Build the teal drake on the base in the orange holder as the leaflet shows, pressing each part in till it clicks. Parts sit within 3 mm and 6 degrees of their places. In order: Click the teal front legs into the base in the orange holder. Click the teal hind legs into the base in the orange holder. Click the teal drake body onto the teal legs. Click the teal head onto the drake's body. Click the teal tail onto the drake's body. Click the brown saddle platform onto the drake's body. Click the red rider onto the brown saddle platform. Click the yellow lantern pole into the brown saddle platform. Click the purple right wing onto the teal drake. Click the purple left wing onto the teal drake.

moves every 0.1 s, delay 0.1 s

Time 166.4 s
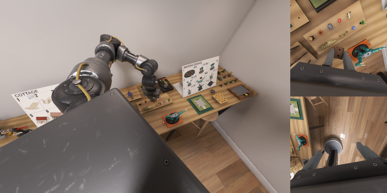C553 R633580251500600500564500423110e625499190 L522651353521597508586486451027e463563378 E550553

L565504470513536494500
L561509470513533495500
L552517473512527496500
L543523478510521497500e540520485
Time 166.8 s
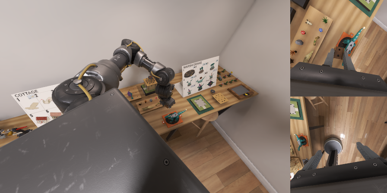C553 R633580251500600500564500423110e624499190 L548654341533594512552493415027e486570374 E550553

L529526485507513497500
L517525491504507498500
L507521496
L502515499500501500500
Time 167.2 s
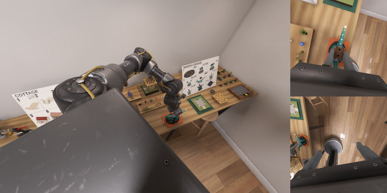C553 R633581251500600500564500423110e624499190 L558663336538591514537500407027e493576370 E550553

L500508501
L500504500
hold
L499501500
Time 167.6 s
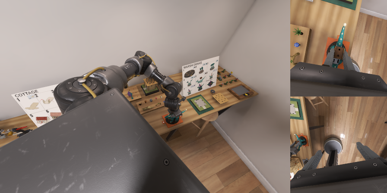C553 R633580251500600500564500423110e625499190 L560667335538591514536499407027e494579369 E550553

hold
hold
hold
L500501500
L500502500
